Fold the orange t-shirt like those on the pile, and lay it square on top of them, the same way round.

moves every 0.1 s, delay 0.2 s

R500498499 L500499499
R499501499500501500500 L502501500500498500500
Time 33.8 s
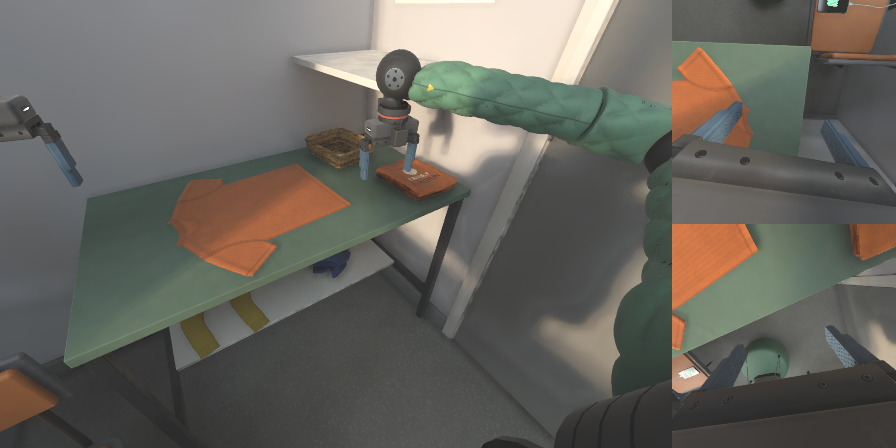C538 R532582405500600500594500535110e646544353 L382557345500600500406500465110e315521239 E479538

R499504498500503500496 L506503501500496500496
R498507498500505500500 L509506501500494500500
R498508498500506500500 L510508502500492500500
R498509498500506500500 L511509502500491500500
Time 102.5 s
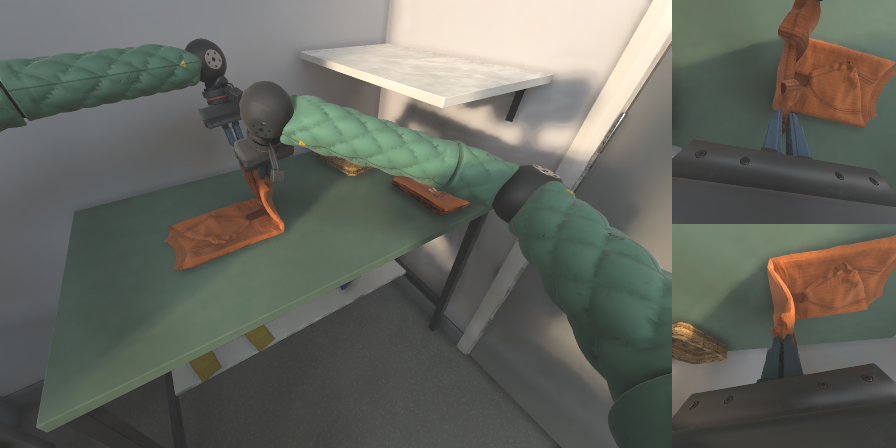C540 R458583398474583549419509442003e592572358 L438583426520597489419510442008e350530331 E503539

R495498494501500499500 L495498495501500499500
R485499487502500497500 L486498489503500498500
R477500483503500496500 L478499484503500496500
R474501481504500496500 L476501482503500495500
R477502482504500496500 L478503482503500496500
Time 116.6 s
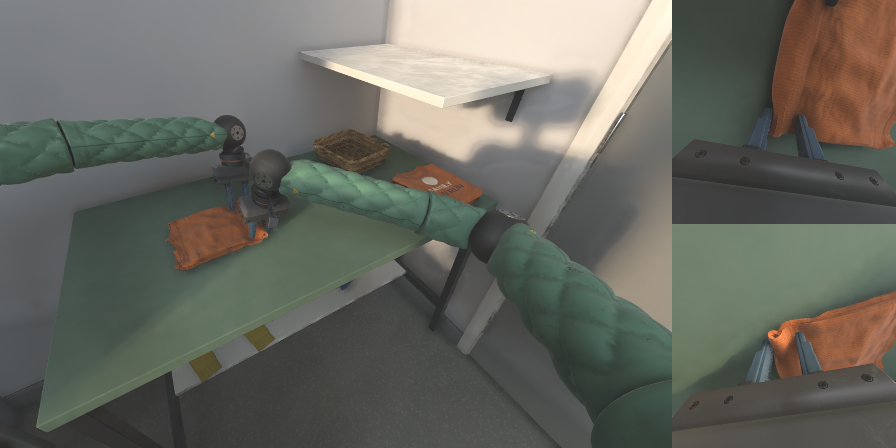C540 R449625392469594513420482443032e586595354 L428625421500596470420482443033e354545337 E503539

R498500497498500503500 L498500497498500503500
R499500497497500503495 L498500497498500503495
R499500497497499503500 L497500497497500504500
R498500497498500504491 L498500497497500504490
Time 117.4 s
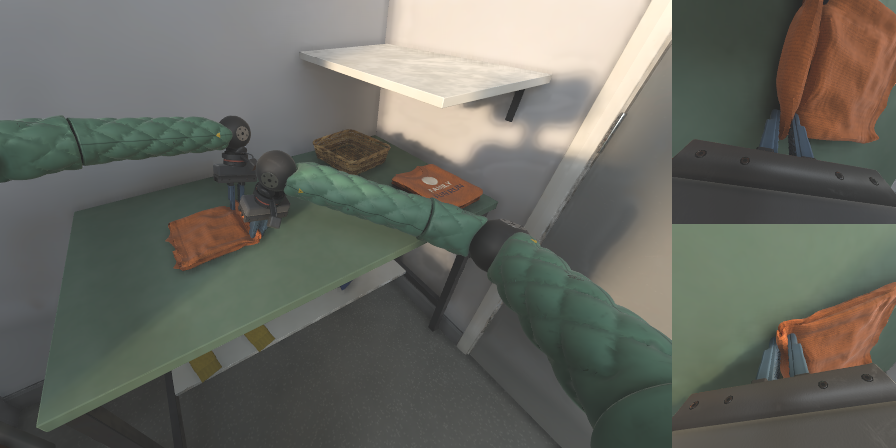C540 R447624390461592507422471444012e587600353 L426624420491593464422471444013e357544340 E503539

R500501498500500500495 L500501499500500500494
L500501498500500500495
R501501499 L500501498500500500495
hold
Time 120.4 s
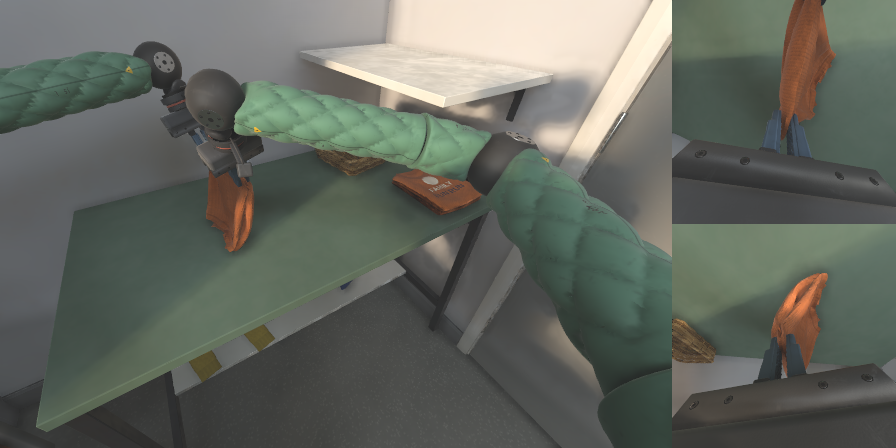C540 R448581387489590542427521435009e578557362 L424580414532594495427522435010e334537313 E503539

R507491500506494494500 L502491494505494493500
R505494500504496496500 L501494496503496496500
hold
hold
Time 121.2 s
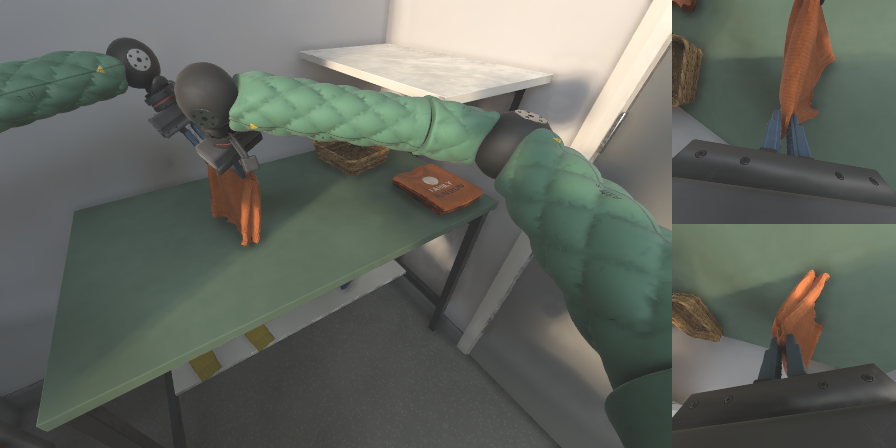C540 R451576388494586550437536431008e578549362 L424576412543590507436535431009e328539305 E503539

hold
L501498499
Le502499503
hold
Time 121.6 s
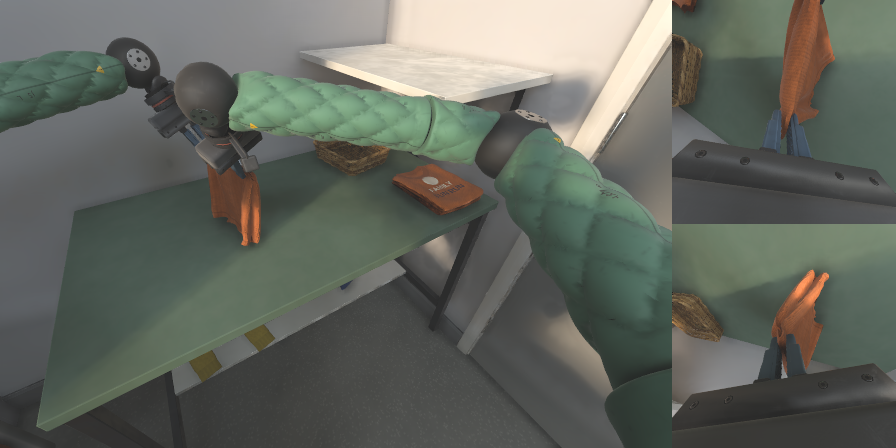C540 R451576388494586550437536431008e578549362 L424576412543590507436535432009e328539305 E503539

hold
hold
hold
hold
hold
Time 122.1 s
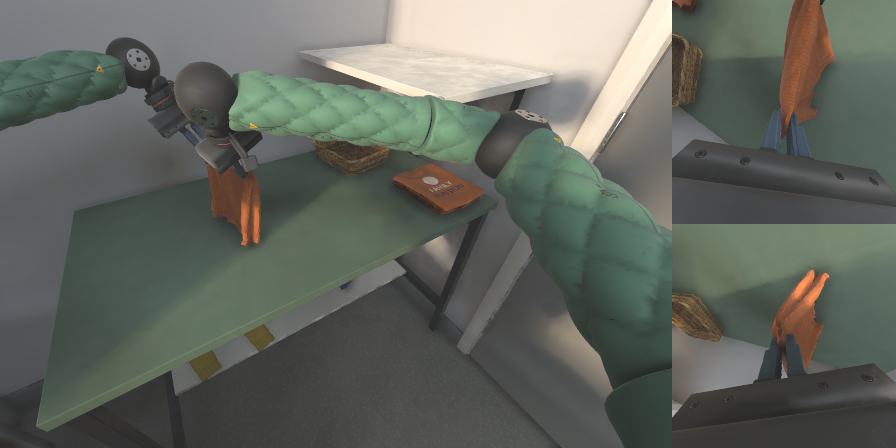C540 R451576388494586550437536431008e578549362 L424576412543590507436535432009e328538305 E503539

hold
R506495500503496497500 L503495497503495496500
R511493503506491493500 L504492494507491493500
R513492504507489492500 L504491492508489492500
R515491505508488492500 L505491492508488493500
R517492507508487492500 L507493492508487493500
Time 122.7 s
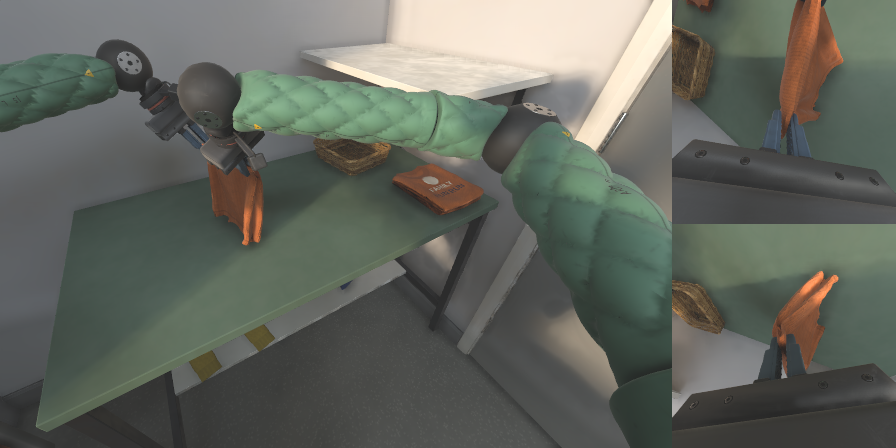C540 R453575389495584554445544428008e580546362 L425574410547587517445544429009e325539301 E503539

R517494508508487493500 L507494493508487493500
R517494509508487494500 L508494493509486494500
R516495509508487494500 L509494492509486495500
R515495509508487494500 L509495492508487495500
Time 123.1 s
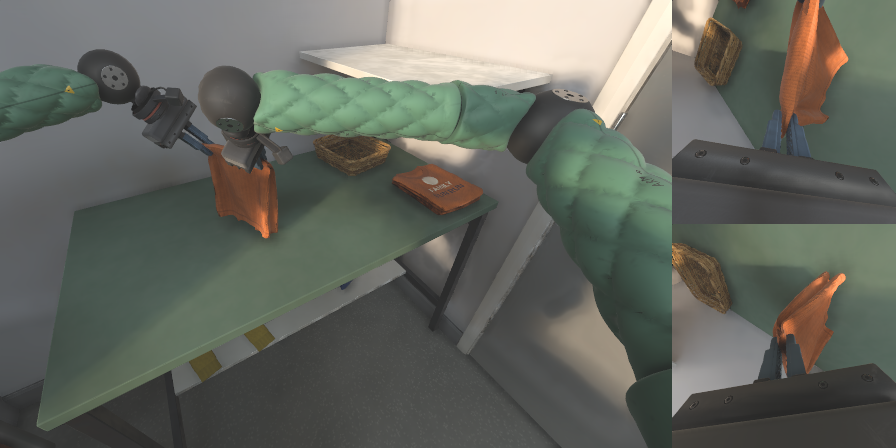C540 R460572392493577563465558426008e588540360 L427572408551578537465557426009e320542292 E503539

R516496510508488495500 L510496492508487496500
R515496510507489496500 L510497493507488497500e499498497
R514497510506489497500 L511497494507489497500e500500500
R513498510506490497500 L511497495507489497500e501500502
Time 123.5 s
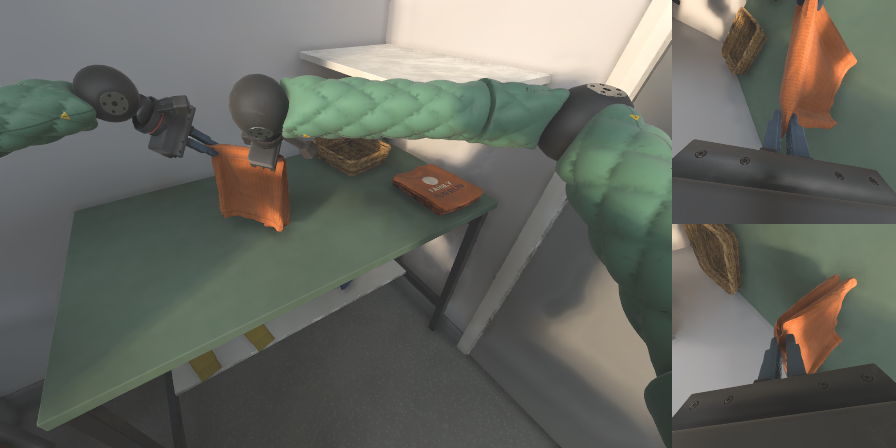C540 R467571397486570570484568428008e599538358 L431571405546570555484568428009e317544286 E503539

R512499509506491497500 L511499495506490498500e503501506
R512499509506491498500 L512497496506491499500e504503510
R513498509506491499500 L512498497505491499500e505503513
R513499509505492499500 L513499497505491499500e506500514
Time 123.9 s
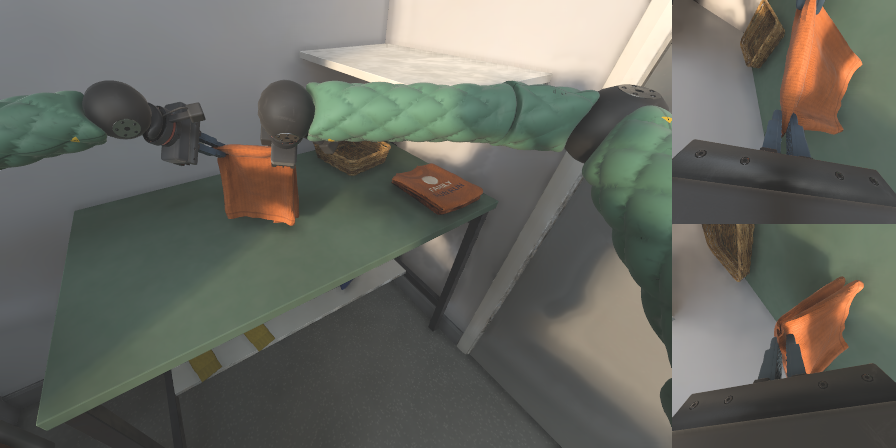C540 R471570402479565573497575433008e608537355 L436570403538562568497575434009e317543286 E503539

R513499510505492498500 L514499497505491499500e507501516
R513499511505492498500 L513499498505491500500
R513499511505492499500 L514500498505491500500
R513501511504493500500 L515500499505492500500
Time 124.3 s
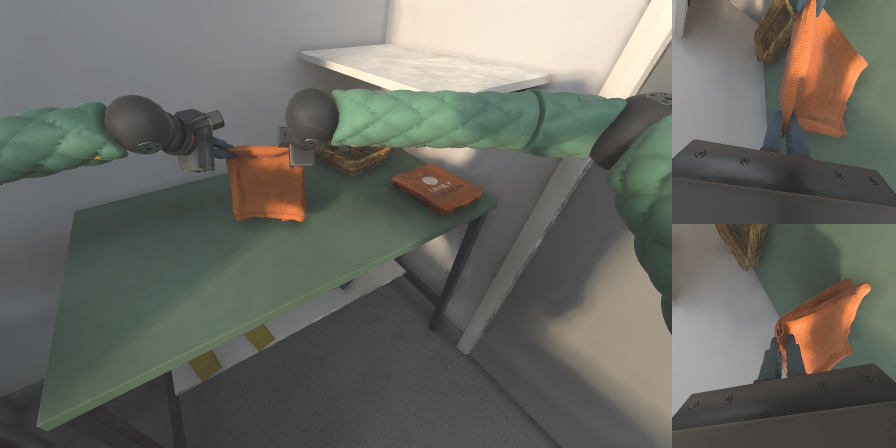C540 R477571407471559575507579440008e617539351 L441571403529556577507579440008e319544291 E503539

R513500511504493500500 L515500500504492500500
R513501511504493499500 L515501501503492500500
R512501510503494499500 L515501500503493500500
R508500506 L510500499502496500500
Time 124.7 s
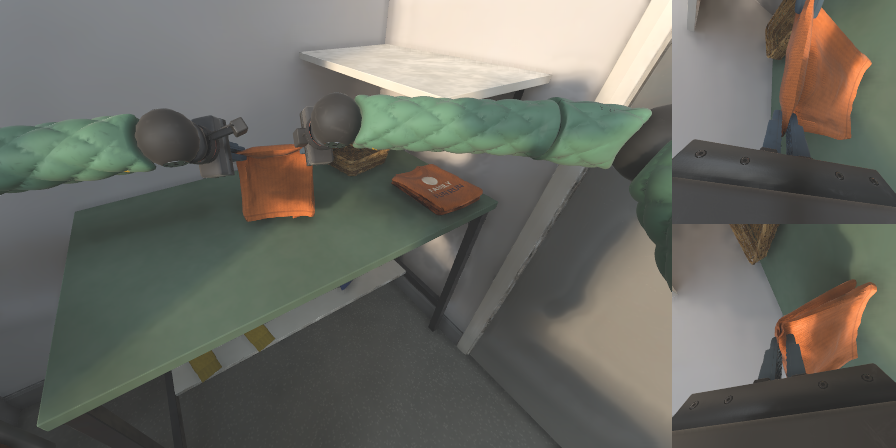C540 R482572412463555575514583446008e625542347 L447572403519551584514583446008e323544300 E503539

R503499501501499500500
hold
hold
hold
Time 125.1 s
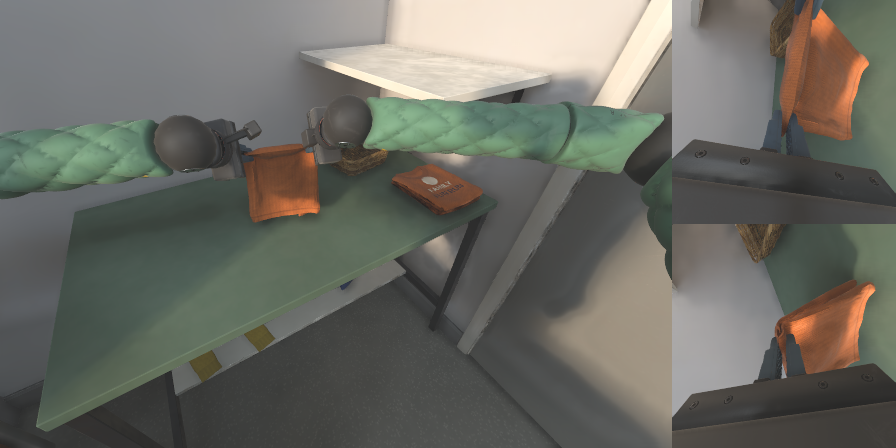C540 R484573415460554574517584448008e629543345 L450573403515550586517584448008e326544305 E503539

hold
hold
hold
hold
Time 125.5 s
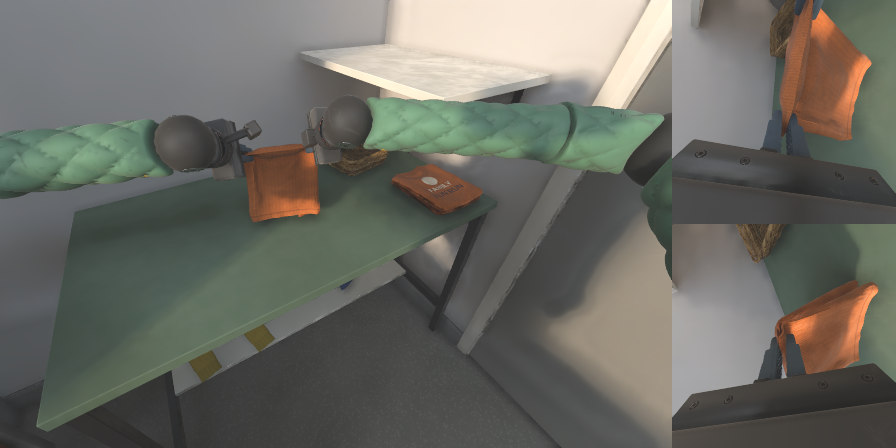C540 R484573415460554574517584448008e629543345 L450573403515550586517584448008e327544306 E503539

hold
Re498504501 Le502501503
R501498499e498505501 L501497499e502502503
Re497506501 Le502506503
Re497506501 Le502507502
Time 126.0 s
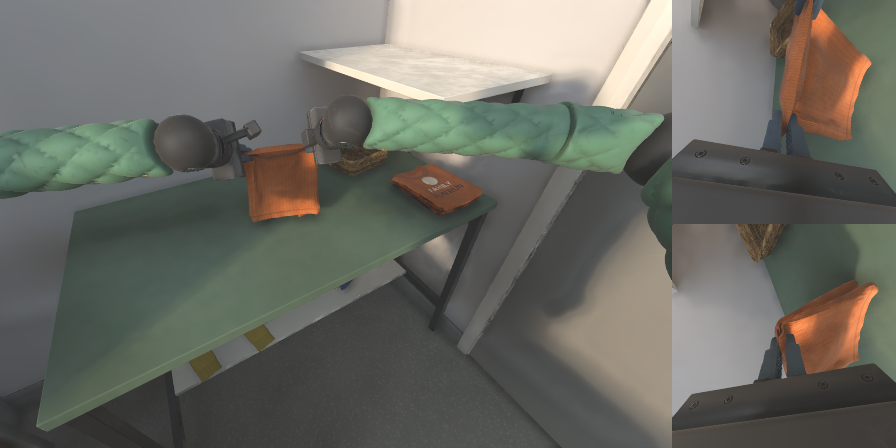C540 R484572415460554574517584448008e629543345 L450572403515550586517584448008e327544306 E503539

Re497508501 Le502510502
R501497499e497508501 Le503511503
Re497508501 Le503510503
Re497510500 Le503511503
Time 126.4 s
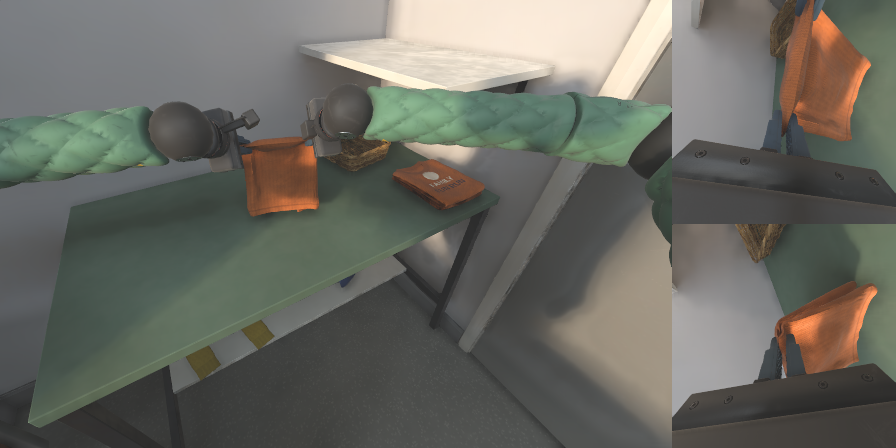C540 R484567415460554574517584448008e629540345 L450567403515550586517584448008e327541305 E503539

Re497511500 Le503513503
Re497511500 Le503514503
R501497499e497511500 Le503513503
Re497511500 Le503513503
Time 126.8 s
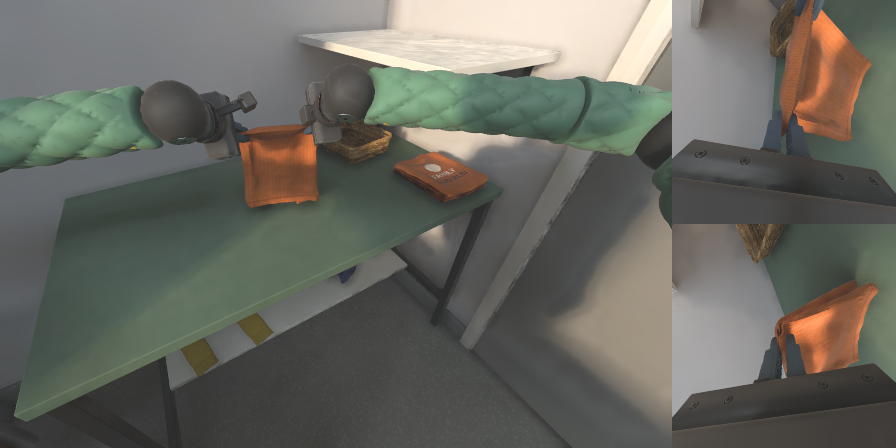C540 R484560415460554574517584448008e629535345 L450560403515550586517584448008e327538305 E503539

Re497511500 Le503514503
Re497512500 Le503514503
Re497513500 Le503514503
Re497513500 Le503514504
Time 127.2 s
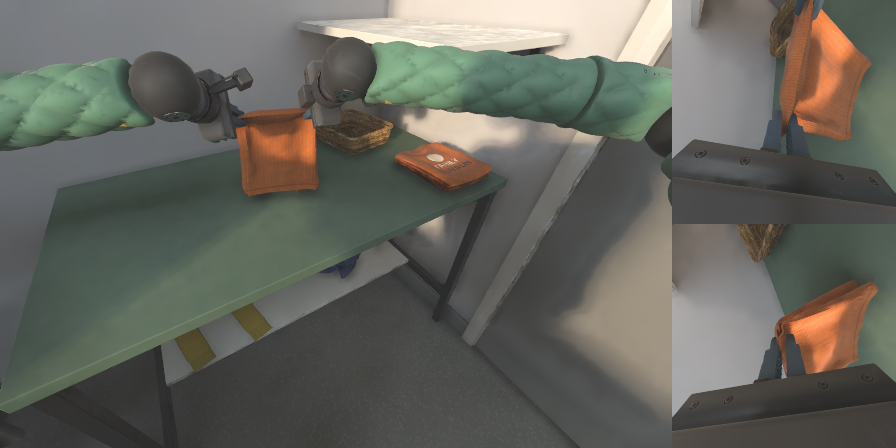C540 R484551415460554574517584448008e628530344 L450551403515550586517584448008e327535305 E503539

Re497512500 Le503513504
Re497511500 Le503512503
Re496512500 Le504513503
Re496513500 Le504514504
